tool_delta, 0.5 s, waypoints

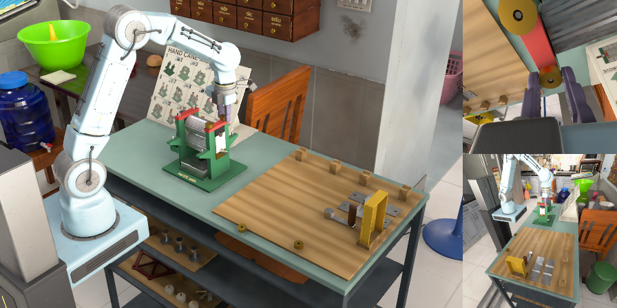R -36 743 1456, 0 100 0, -62 1 78, 25. Base. Camera 955, -1 52 86, 100 3 0

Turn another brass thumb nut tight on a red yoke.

R503502500500500529475 B500499500
